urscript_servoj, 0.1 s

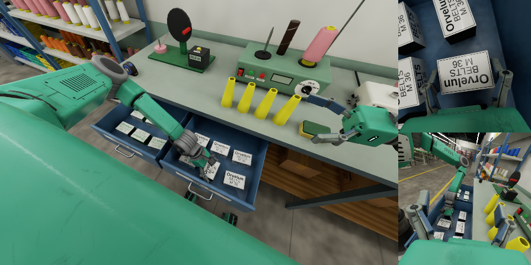R joints 123 43 31 116 45 -51 39, 417 -113 1061, -11 99 -7, 99 11 -1, 116. L joints 72 34 55 114 45 23 11, 318 71 675, 0 -57 -82, -100 0 0, 93. Torso joints 312. Base. Camera 107 31 1303, 50 25 -83, 45 -90 0
servoj([2.1542, 0.7481, 0.5340, 2.0175, 0.7793, -0.8967, 0.6892]) # right
rq_move(0) # right
servoj([1.2576, 0.5952, 0.9574, 1.9816, 0.7901, 0.4076, 0.1992]) # left
rq_move(50) # left
set_torso([0.312])
set_base([0.000, 0.000, 0.0000])

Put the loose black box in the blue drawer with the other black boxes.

servoj([1.2548, 0.5929, 0.9577, 1.9789, 0.7889, 0.4082, 0.2001]) # left
rq_move(21) # left
set_base([0.000, 0.000, -0.0001])
